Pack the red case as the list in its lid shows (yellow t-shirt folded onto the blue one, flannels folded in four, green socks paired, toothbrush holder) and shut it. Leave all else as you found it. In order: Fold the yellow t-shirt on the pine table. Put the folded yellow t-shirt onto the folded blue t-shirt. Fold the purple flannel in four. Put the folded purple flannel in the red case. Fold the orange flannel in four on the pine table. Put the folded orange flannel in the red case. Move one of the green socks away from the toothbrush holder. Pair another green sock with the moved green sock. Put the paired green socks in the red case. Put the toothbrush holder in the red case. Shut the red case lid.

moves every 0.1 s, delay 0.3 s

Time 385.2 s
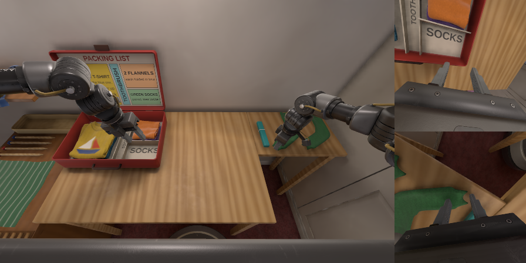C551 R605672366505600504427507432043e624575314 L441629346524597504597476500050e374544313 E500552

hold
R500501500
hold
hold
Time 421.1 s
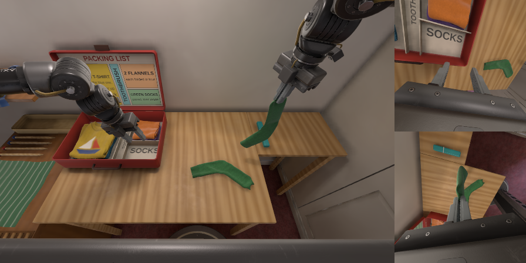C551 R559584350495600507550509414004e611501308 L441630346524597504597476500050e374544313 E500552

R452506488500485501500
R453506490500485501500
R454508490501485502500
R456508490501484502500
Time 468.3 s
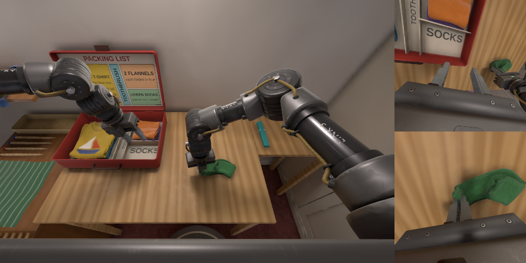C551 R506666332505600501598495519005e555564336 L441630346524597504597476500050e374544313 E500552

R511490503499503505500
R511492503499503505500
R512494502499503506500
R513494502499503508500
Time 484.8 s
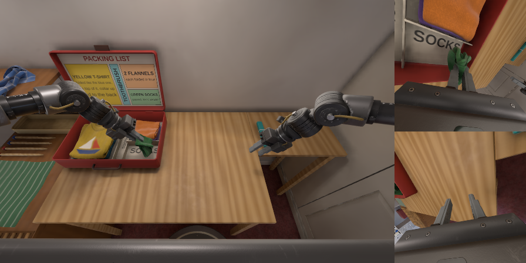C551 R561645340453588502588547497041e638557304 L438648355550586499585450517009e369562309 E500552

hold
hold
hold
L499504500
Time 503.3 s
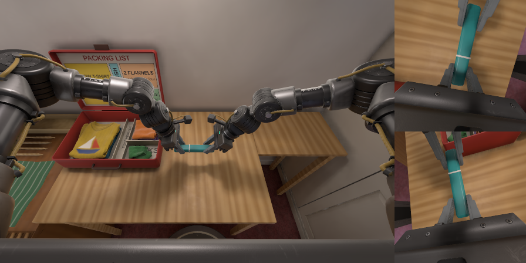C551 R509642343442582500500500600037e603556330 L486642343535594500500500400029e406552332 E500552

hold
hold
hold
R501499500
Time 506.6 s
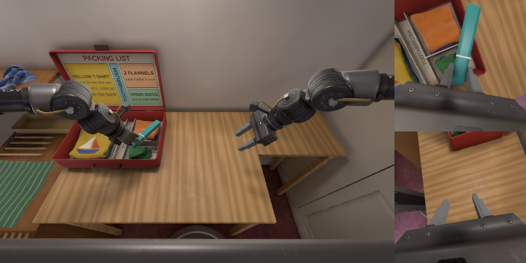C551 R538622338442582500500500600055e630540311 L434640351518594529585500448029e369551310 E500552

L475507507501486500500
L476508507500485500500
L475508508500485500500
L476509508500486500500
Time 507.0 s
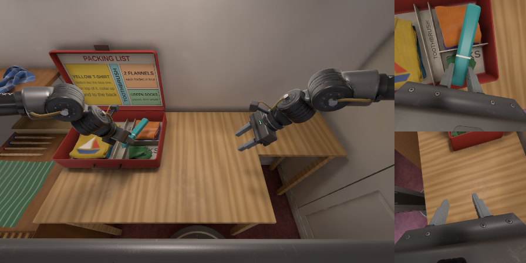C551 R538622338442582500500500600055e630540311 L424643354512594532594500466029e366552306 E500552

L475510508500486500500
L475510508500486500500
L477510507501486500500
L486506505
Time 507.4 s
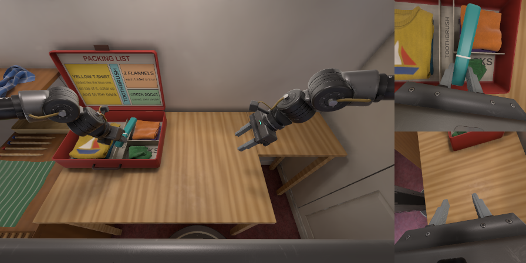C551 R538622338442582500500500600055e630540311 L413647357505594534599500487029e364554304 E500552

L495502502500497501500
hold
hold
hold
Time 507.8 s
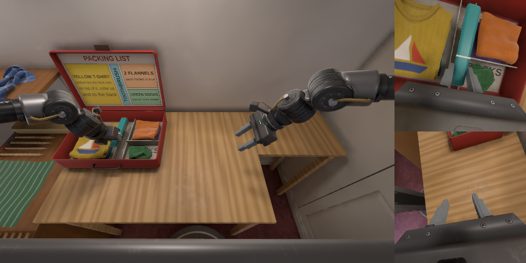C551 R539622338442582500500500600055e630540311 L407650360500594534600500499029e363556303 E500552

hold
L498504500498500499500
L496507500496500499500
L496509500496499499500
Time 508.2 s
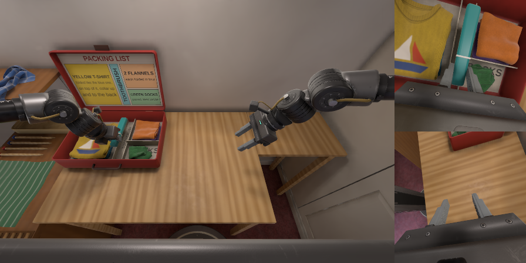C551 R538622338442582500500500600055e630540312 L407649360500594534600500500029e363556303 E500552

L498509500496499500500
L499509499496500500500
L499509499496500500500
L499510499496500500500
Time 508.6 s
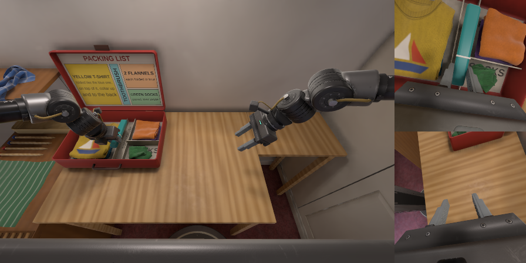C551 R538622338442582500500500600055e630540311 L406653360501596529600499500029e364557304 E500552

L499510500496500500500e508502508
L500510501497500500500e508502508
L500510501497500500500
L500511500497500500500
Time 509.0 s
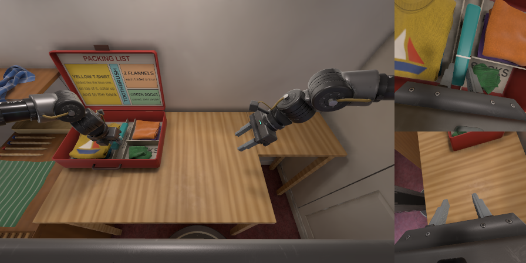C551 R538622338442582500500500600055e630540312 L405657359501597523600499500029e367558307 E500552

L500510500497500500500
L500506500
L500502500
hold
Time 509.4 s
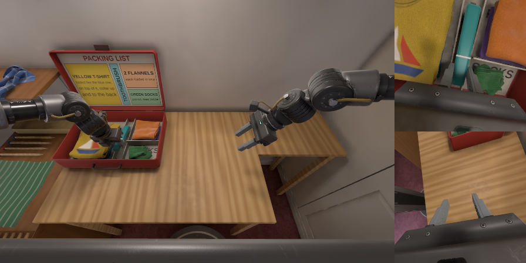C551 R538622338442582500500500600055e630540311 L405662360501598518600499500029e369560309 E500552

hold
L500501500
L500503500
L500504500
L500504500499501501500
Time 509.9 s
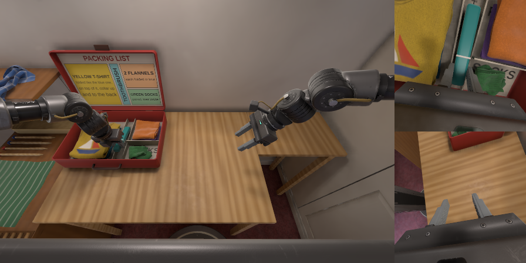C551 R538622338442582500500500600055e630540312 L405662360501598518600499500029e370561310 E500552

L500504500
L500505500
L500505500
L500505500
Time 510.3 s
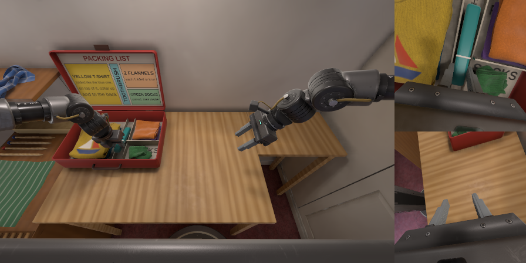C551 R538622338442582500500500600055e630540311 L405664360500599517600500500029e371562311 E500552

L500499499
hold
hold
hold
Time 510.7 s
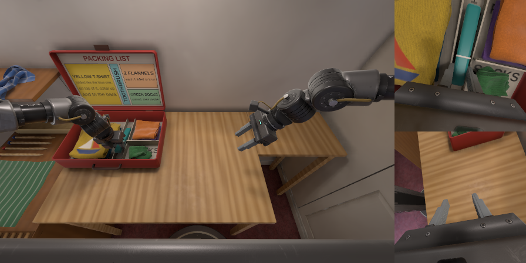C551 R538622338442582500500500600055e630540312 L405665360500598518600500500029e371562311 E500552

hold
hold
L500500500500500500507
hold
L500499500500500500510
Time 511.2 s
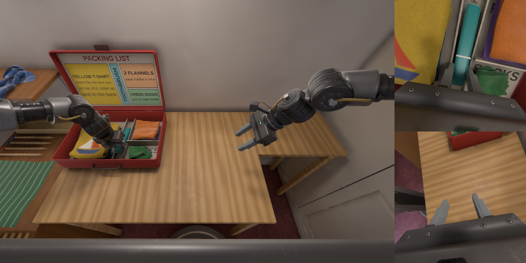C551 R538622338442582500500500600055e630540312 L405665360500599517600500500029e371562311 E500552

L500499500500500500508
hold
hold
hold
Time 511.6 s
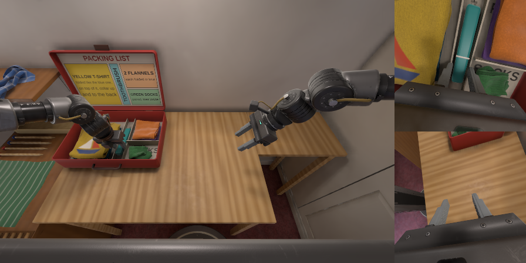C551 R538622338442582500500500600055e630540311 L405665360500599517600500500039e371562311 E500552

hold
L500499500501500500500
L500496499502500500500
L500491498503500500503
L500484497504500500500
L500477496504500500500
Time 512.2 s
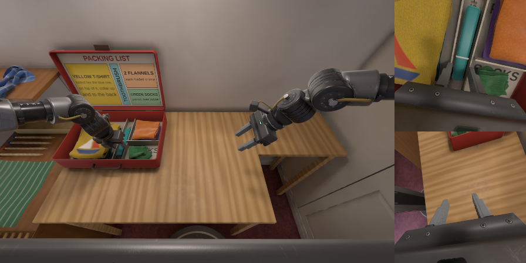C551 R538622338442582500500500600055e630540311 L405665360500598518600500500037e370562310 E500552

L500469494504500500500
L500464493503500500500
L500459492503500500500
L500459493503500500500
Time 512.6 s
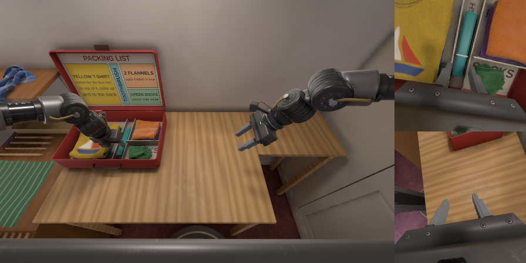C551 R538622338442582500500500600055e630540311 L405657358500597523600500500040e366557306 E500552

L500473495502500500500
L500490498
hold
hold
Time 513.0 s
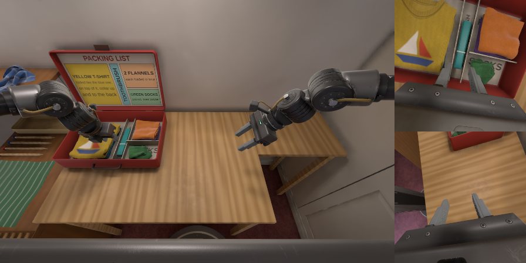C551 R538622338442582500500500600055e630540312 L405641356500596528600500500040e361550301 E500552

L500500500
hold
R500495499e500495500 L500495500e501492501
R500487500e500488500 L500487500e501484501
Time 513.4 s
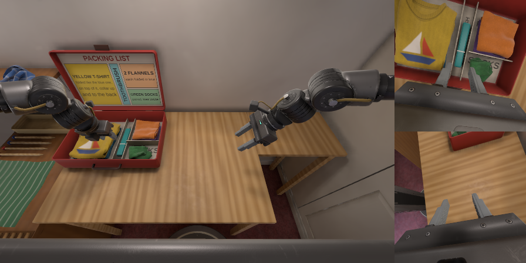C551 R538622338442582500500500600055e630540311 L405640355500596528600500500040e361550301 E500552

R500479500e500480500 L501479500e500478500
R500475500e500476500 L500474499e500476499
R500472499e500474499 L500472499e499475499
R500476499e500477499 L500476500e499477500
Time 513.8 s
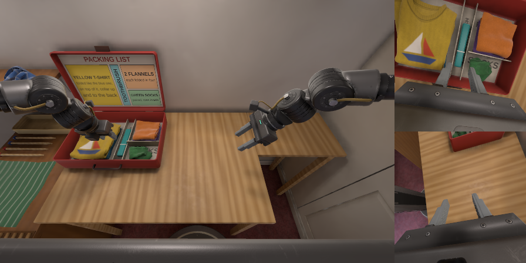C551 R538621338442582500500500600055e630539311 L405640355500596528600500500040e361548301 E500552

R500479500e500479500 L500479500e500479500
R500481501e500480500 L500481500e500479501
R500483501e500482500 L500483500e500481501
R500489500e500487501 L500490500e500487501
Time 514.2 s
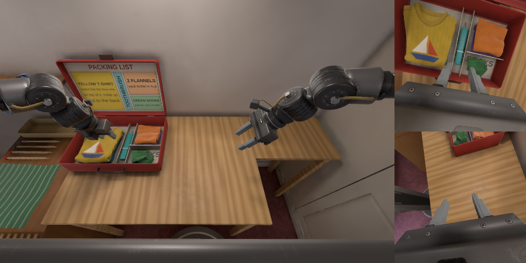C551 R538620338442582500500500600055e630538311 L405638355500596528600500500040e361547301 E500552

L500496500
hold
hold
hold
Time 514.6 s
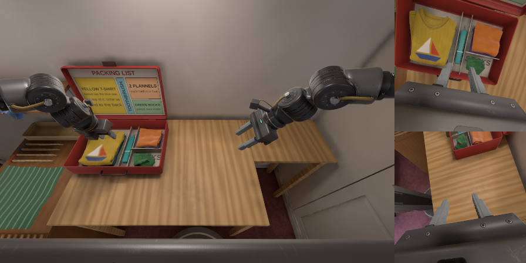C551 R538621338442582500500500600055e630540312 L405640355500596528600500500040e362549301 E500552

L500496501501500500506
L499485506503500500500
L498472512506500500512
L497466516507499500500
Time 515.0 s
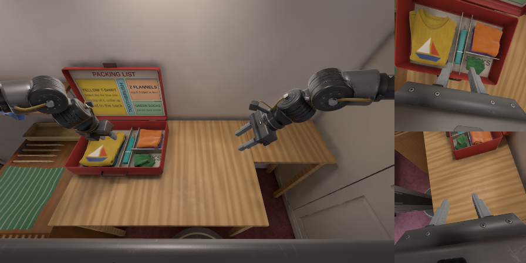C551 R538622338442582500500500600055e630540311 L405640355500596528600500500040e361549301 E500552

L497465518507499500506
L497467519507500500500
L497468521507500500506
L497469522507500500500
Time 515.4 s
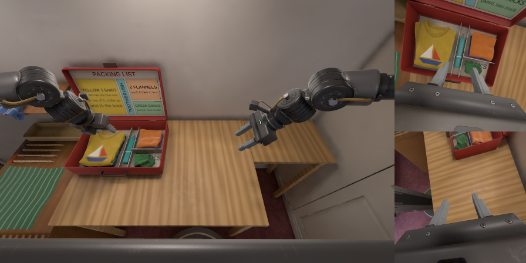C551 R538622338442582500500500600055e630540312 L404629361500593536600500500058e360544299 E500552

L498471522507500500506
L498473523508500500500e502489500
L498475524508500500503
L497476525507500500500
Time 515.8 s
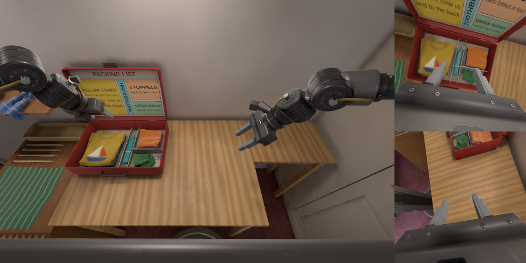C551 R538622338442582500500500600055e630540312 L403615369500590545600500500070e360540298 E500552

L497477526506500500503
L497478527506500500500
L498480528506500500503
L499480529507500500500
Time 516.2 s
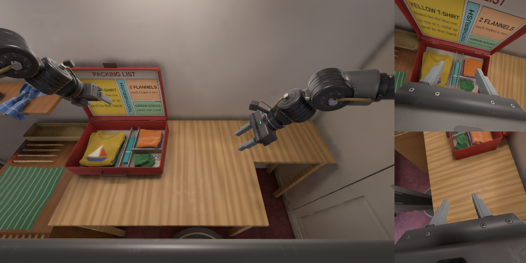C551 R538622338442582500500500600055e630540312 L402605380500584554600500500076e361536299 E500552

L498480530507500500503
L498481532506500500500
L498482533506500500503
L498484534506500500500e512495512
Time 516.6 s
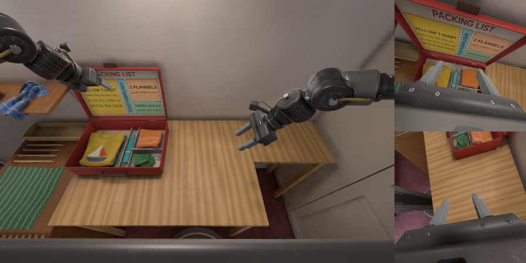C551 R538622338442582500500500600055e630540311 L401597391500579561600500500082e364535302 E500552

L498485534507500500503e513495513
L498486536507499500500
L498488534506499500500
L500492522504500500500
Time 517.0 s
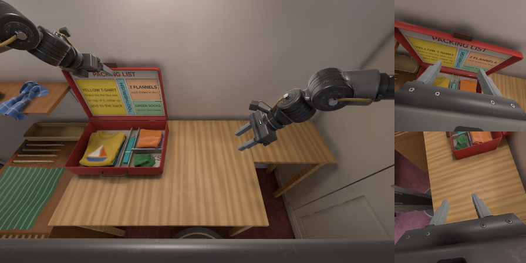C551 R538622338442582500500500600055e630540311 L400590405500574567600500500088e369533307 E500552

L500497508
R500500499
hold
hold
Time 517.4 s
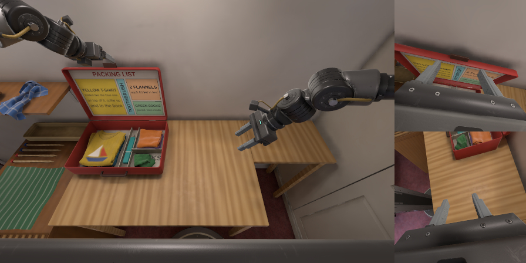C551 R538622338442582500500500600055e630540311 L400585417500570572600500500088e373533311 E500552

hold
L499506506
L498512512500500501497
L498515514
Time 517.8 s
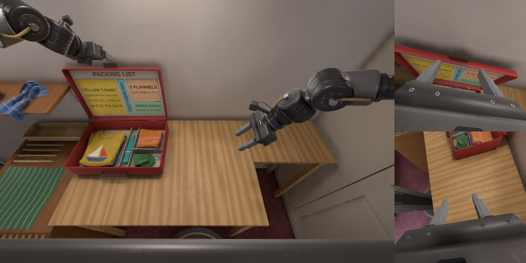C551 R538622338442582500500500600055e630540312 L400585417500569572600500500088e373533311 E500552

L499513514500500500497
L499511512500500500500
L500511510
L500510509
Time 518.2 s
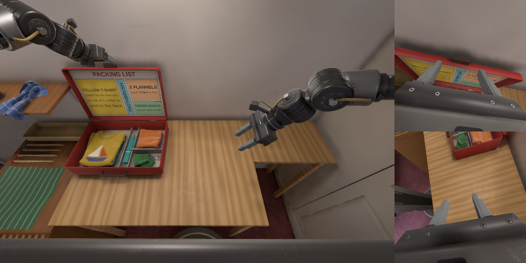C551 R538622338442582500500500600055e630540311 L399590421500569572600500500083e377536315 E500552

L500509509500500500497
L500508509
L500508508
hold
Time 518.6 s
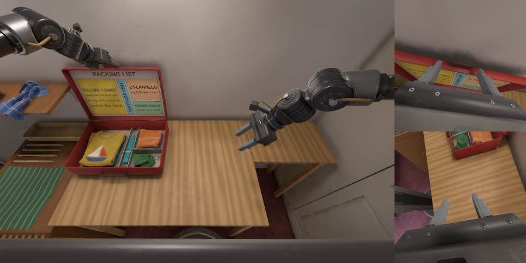C551 R538622338442582500500500600055e630540312 L399595426500570572600500500080e380539318 E500552

hold
hold
hold
L500500500
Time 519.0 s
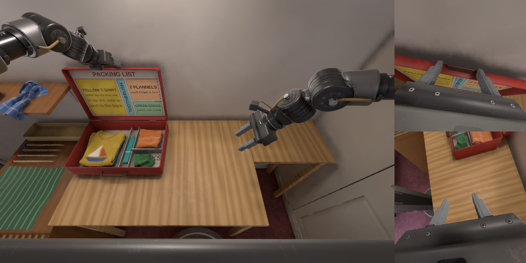C551 R538622338442582500500500600055e630540311 L399597428500570572600500500080e382540319 E500552

L500500501500500500494
hold
hold
L500500499500500500494
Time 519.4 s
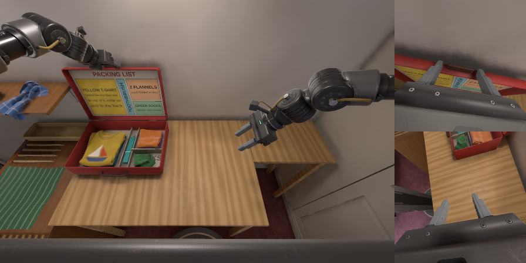C551 R538622338442582500500500600055e630540312 L399597428500570572600500500080e382541319 E500552

hold
hold
L500500500500500500494
hold
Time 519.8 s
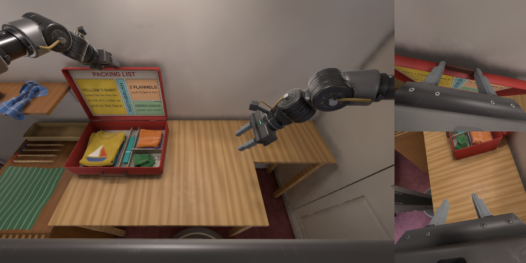C551 R538622338442582500500500600055e630540311 L399597429500570572600500500068e382541319 E500552

L500499500500500500494
hold
hold
hold
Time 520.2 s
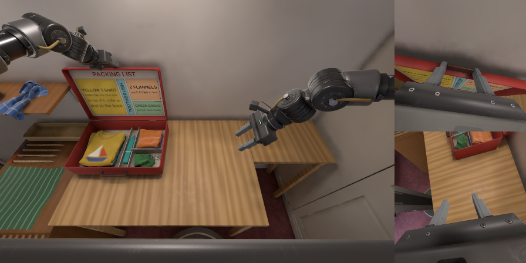C551 R538622338442582500500500600055e630540311 L399597429500570572600500500060e382541319 E500552

L500499499500500500494
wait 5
L499499499
hold
hold
L499498497
L499497495
L499496492
L499496490
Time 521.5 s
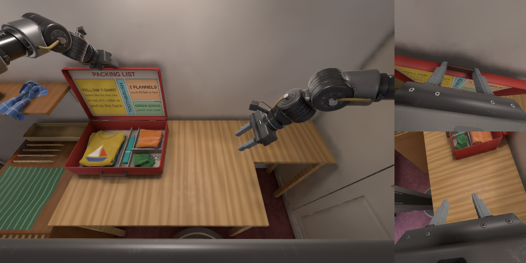C551 R538622338442582500500500600055e630540311 L399597428500570572600500500060e381540319 E500552

L499496487
L499496484
L499496481
L499496479499501500500
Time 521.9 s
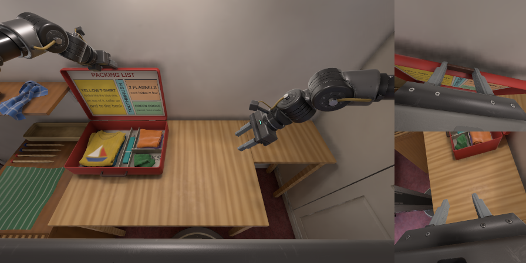C551 R538622338442582500500500600055e630540311 L399596424499570572600500501060e378540316 E500552

L499496478
L499497477
L499498476499500500500
L499498475498500500500
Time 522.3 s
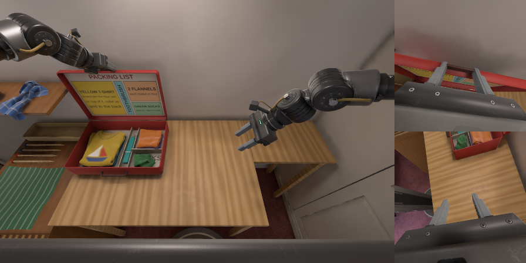C551 R538622338442582500500500600055e630540311 L399595417500570571600500500060e372539311 E500552

L499499476
L499500478e490496489
L499500481499500500500e491495489
L499500483
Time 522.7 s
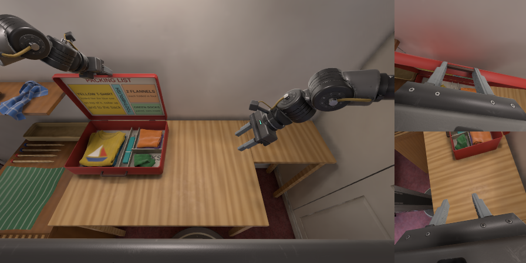C551 R538622338442582500500500600055e630540311 L399595407500571571600500500060e367539306 E500552

L499500488499500500500
hold
hold
hold
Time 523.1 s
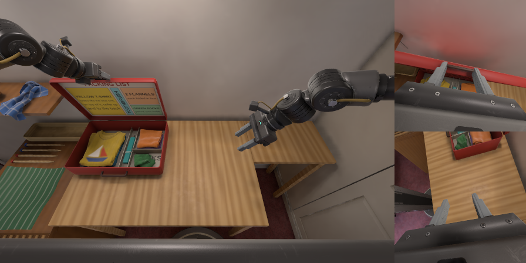C551 R538622338442582500500500600055e630540311 L399596401500571570600500500060e363538302 E500552

L499499496499501500500
L499500491498501500500
L499501486
L499502481
L499503477
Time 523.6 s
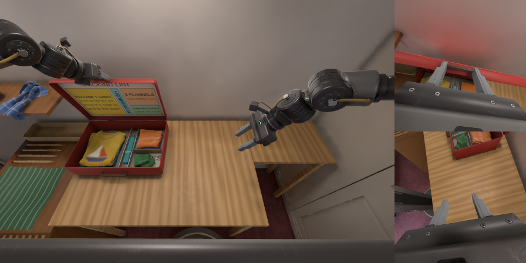C551 R538622338442582500500500600055e630540311 L399596400500572570600500500060e363538301 E500552

L499505474498500500500
L498506471
L498508470498501500500
L498509471
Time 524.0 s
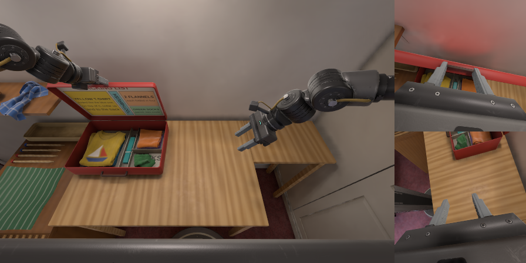C551 R538622338442582500500500600055e630540311 L399598392500572569600500500060e359539296 E500552

L499510470498500500500
L499512471498500500500
L499512472
L498514472498501500500
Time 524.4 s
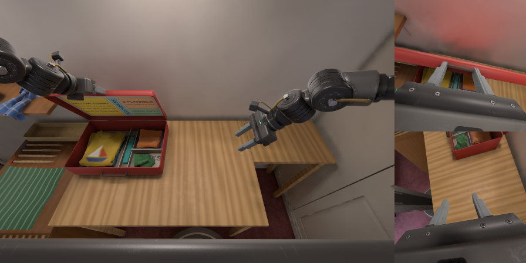C551 R538622338442582500500500600055e630540311 L399601381500573568600500500060e354541290 E500552

L498515472e492505486
L498516473e492503484
L498517474498500500500e493506485
L498518475
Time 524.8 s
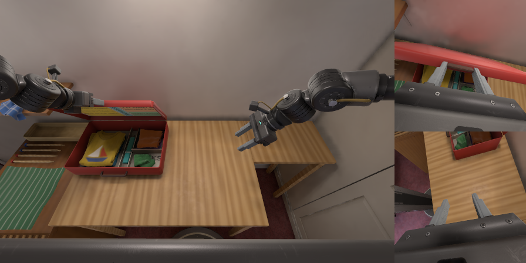C551 R538622338442582500500500600055e630541311 L399607370500574567600500500060e351544284 E500552

L499520475
L499520477
L498520479
L498518481498501500500
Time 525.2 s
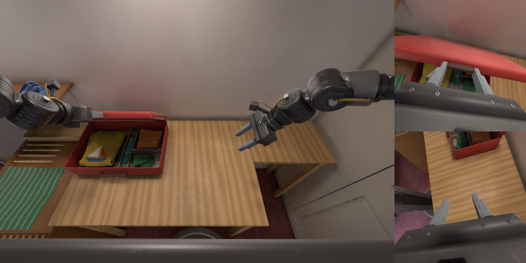C551 R538622338442582500500500600055e630540311 L399614360500575566600500500060e348547279 E500552

L498518483
L499515486
L499512490
L499507494
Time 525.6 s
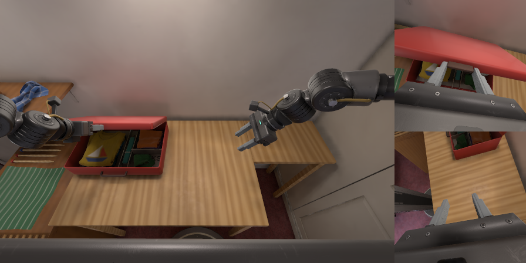C551 R538622338442582500500500600055e630540312 L398621352500576565600500500060e346551274 E500552

hold
hold
hold
L499506497499499500500
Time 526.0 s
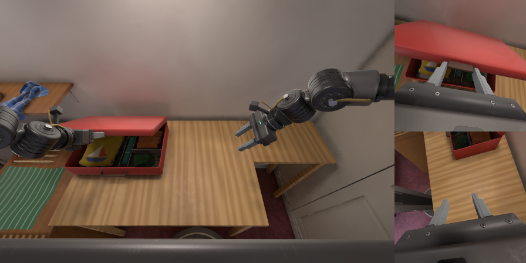C551 R538622338442582500500500600055e630540312 L399625349500576565600500499060e346552273 E500552

L500511494
L500515492
L500517491
L500520489
